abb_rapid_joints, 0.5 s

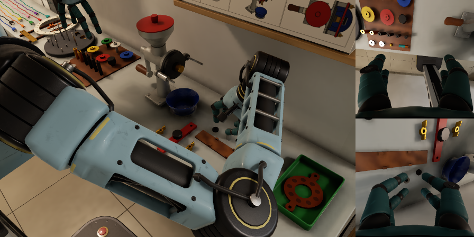R joints 25 55 -28 99 -101 83 119, 467 -261 63, 6 41 -91, 9 91 41, 27, tips 19 -22 131, 19 22 131, -19 21 131, -19 -22 131. L joints 90 65 -80 117 95 -99 143, 417 252 223, 0 0 -100, 0 -100 0, 112, tips 19 66 131, 19 -66 131, -19 -66 131, -19 66 131. Torso joints 703. Base. Camera -2 -539 595, 52 51 -69, 64 -76 -8
T_ROB_R: MoveAbsJ [24.7,54.7,-28.2,99.4,-100.7,82.6,119.4], vmax, fine, tool0;
T_ROB_R: g_MoveTo 27.0;
T_ROB_R: Set_thumb [18.7,-21.6,131.2];
T_ROB_R: Set_index [18.6,21.6,131.2];
T_ROB_R: Set_middle [-18.6,21.3,131.3];
T_ROB_R: Set_ring [-18.6,-21.6,131.3];
T_ROB_L: MoveAbsJ [90.1,65.4,-80.3,117.5,94.6,-98.7,142.5], vmax, fine, tool0;
T_ROB_L: g_MoveTo 111.7;
T_ROB_L: Set_thumb [18.6,66.1,131.0];
T_ROB_L: Set_index [18.6,-66.1,131.0];
T_ROB_L: Set_middle [-18.6,-66.1,131.0];
T_ROB_L: Set_ring [-18.6,66.1,131.0];
Set_torso [702.5];
Set_base [0.0,0.0,0.0];

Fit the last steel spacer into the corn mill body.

T_ROB_R: MoveAbsJ [40.0,45.7,-43.6,95.5,-121.8,97.6,129.5], vmax, fine, tool0;
T_ROB_R: g_MoveTo 26.9;
T_ROB_R: Set_thumb [18.7,-22.0,131.3];
T_ROB_R: Set_index [18.6,21.8,131.2];
T_ROB_R: Set_middle [-18.6,21.4,131.3];
T_ROB_R: Set_ring [-18.6,-21.9,131.2];
T_ROB_L: MoveAbsJ [90.1,65.4,-80.2,117.7,94.7,-98.7,142.6], vmax, fine, tool0;
Set_base [0.0,0.1,0.0];
